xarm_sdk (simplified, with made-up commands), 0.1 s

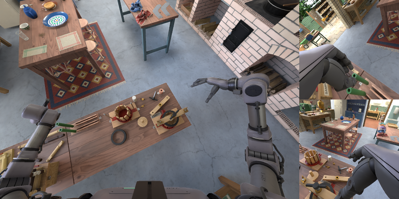R 461 -291 459, -26 42 -87, 86 52 -1, 96, tips 15 -12 123, 26 105 124, 5 106 125, -16 106 122, -40 102 103. L 355 685 290, 1 -1 -100, 1 -100 1, 20, tips 15 -29 124, 22 -64 125, 5 -65 125, -11 -40 66, -27 -38 59. Base. Head 0 69. Camera 216 0 981, 36 0 -93, 0 -100 0
right.set_servo_cartesian([461.1, -291.1, 458.5, -179.6, -29.4, 120.9])
right.set_gripper_position(850)
right.move_thumb(15.1, -12.1, 123.1)
right.move_index(25.9, 105.4, 124.4)
right.move_middle(5.0, 106.3, 125.3)
right.move_ring(-16.1, 106.2, 121.7)
right.move_little(-39.7, 102.0, 103.2)
left.set_servo_cartesian([355.2, 685.0, 290.0, 179.4, -0.5, 0.3])
left.set_gripper_position(181)
left.move_thumb(15.3, -29.1, 124.2)
left.move_index(22.0, -64.4, 125.2)
left.move_middle(5.0, -64.8, 125.4)
left.move_ring(-11.3, -39.9, 66.2)
left.move_little(-27.1, -37.8, 59.4)
base.move(0.0, 0.0, 0.0)
head.move(0.1, 68.7)

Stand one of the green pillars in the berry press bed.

right.set_servo_cartesian([460.9, -291.4, 458.5, -179.8, -29.3, 120.9])
right.move_thumb(15.0, -12.0, 123.1)
left.set_servo_cartesian([355.2, 684.5, 289.7, 179.5, -0.3, 0.4])
left.set_gripper_position(182)
left.move_thumb(15.2, -28.7, 124.1)
left.move_index(22.4, -64.9, 125.7)
left.move_middle(5.0, -65.1, 124.8)
left.move_ring(-11.3, -40.4, 66.2)
left.move_little(-27.4, -37.8, 59.5)
base.move(0.8, -17.0, 4.1)
